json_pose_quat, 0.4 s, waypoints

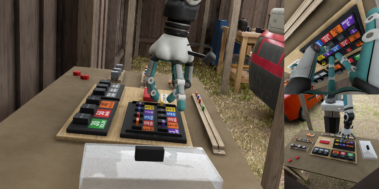R 522 243 941, 10 0 -99, 99 -5 10, 21, tips 0 -19 146, 110 -36 131, 11 15 147, -11 14 146, -111 -36 131. Base. Camera 592 1028 1153, -3 -96 -26, -100 0 8
{"arm": {"position": [0.522, 0.243, 0.941], "rotation": [0.036, 0.722, 0.690, 0.037], "gripper": 0.021, "thumb": [0.000, -0.019, 0.146], "index": [0.110, -0.036, 0.131], "middle": [0.011, 0.015, 0.147], "ring": [-0.011, 0.014, 0.146], "little": [-0.111, -0.036, 0.131]}, "base": [0.000, 0.000, 0.000]}

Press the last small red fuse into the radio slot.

{"arm": {"position": [0.437, 0.117, 0.941], "rotation": [0.016, 0.722, 0.691, 0.015], "thumb": [0.000, -0.019, 0.145], "index": [0.113, -0.036, 0.129], "middle": [0.011, 0.015, 0.146], "ring": [-0.011, 0.015, 0.146], "little": [-0.112, -0.036, 0.130]}}
